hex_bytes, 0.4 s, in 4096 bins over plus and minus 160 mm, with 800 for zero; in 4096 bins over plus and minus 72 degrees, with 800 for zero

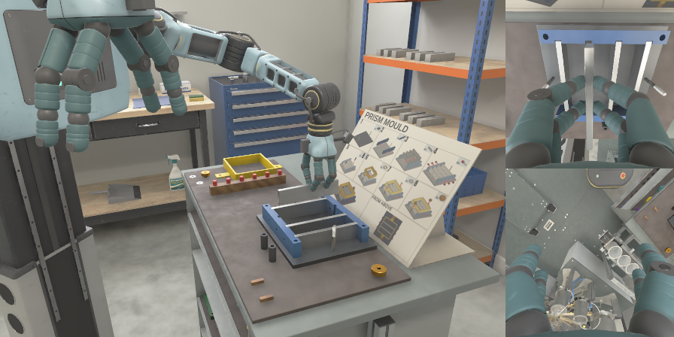R -129 83 361, 0 100 0, 46 0 89, 112, tips 19 -66 131, 19 66 131, -19 66 131, -19 -66 131. L 154 402 902, 0 100 1, 32 1 -95, 3, tips 19 9 130, 19 -10 131, -19 -10 131, -19 10 131. Base. Camera 539, -1 37 93, 100 3 0

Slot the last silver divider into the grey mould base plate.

8008008008008008000008008008008008008008008008008008008007FC803880800800800FFF800800800800800800800800800800800800800800800
